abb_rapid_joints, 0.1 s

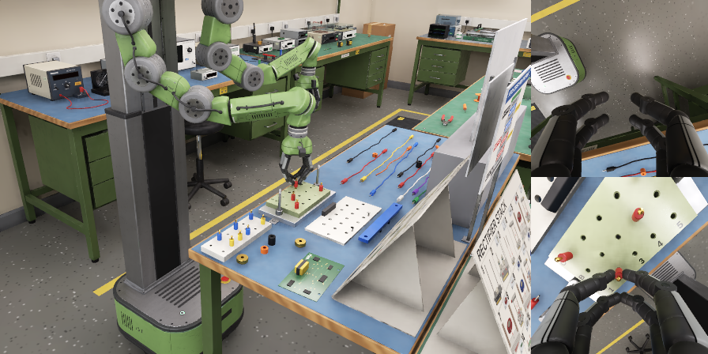R joints -34 12 34 54 137 124 -54, 487 77 857, 0 0 -100, -71 -71 0, 7, tips 19 -12 146, 18 11 146, -18 7 144, -18 -5 143. L joints 70 -13 58 66 121 147 -60, 220 580 921, 0 0 -100, 36 93 0, 30, tips 18 23 146, 18 -23 147, -18 -23 147, -18 23 147. Torso joints 761. Base. Camera 1146 -1034 1472, -52 74 -43, 81 58 3
T_ROB_R: MoveAbsJ [-34.0,12.1,34.1,53.7,136.7,123.9,-54.1], vmax, fine, tool0;
T_ROB_R: g_MoveTo 6.9;
T_ROB_R: Set_thumb [18.6,-12.0,146.0];
T_ROB_R: Set_index [18.4,10.9,146.0];
T_ROB_R: Set_middle [-18.4,6.7,143.8];
T_ROB_R: Set_ring [-18.4,-4.6,143.5];
T_ROB_L: MoveAbsJ [70.1,-12.6,58.4,66.4,121.1,146.7,-60.1], vmax, fine, tool0;
T_ROB_L: g_MoveTo 29.7;
T_ROB_L: Set_thumb [18.4,22.7,146.4];
T_ROB_L: Set_index [18.4,-23.0,146.8];
T_ROB_L: Set_middle [-18.4,-23.0,146.8];
T_ROB_L: Set_ring [-18.4,22.8,146.8];
Set_torso [760.8];
Set_base [0.0,0.0,0.0];

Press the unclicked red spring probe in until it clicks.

T_ROB_R: g_MoveTo 0.0;
T_ROB_R: Set_thumb [18.6,10.0,134.0];
T_ROB_R: Set_index [18.4,-20.1,128.0];
T_ROB_R: Set_middle [-18.4,-18.3,128.8];
T_ROB_R: Set_ring [-18.4,20.4,128.5];
T_ROB_L: g_MoveTo 30.0;
T_ROB_L: Set_thumb [18.4,22.8,147.2];
T_ROB_L: Set_index [18.4,-23.2,147.0];
T_ROB_L: Set_middle [-18.4,-23.2,147.0];
T_ROB_L: Set_ring [-18.4,23.3,147.0];
Set_base [0.0,0.1,0.0];
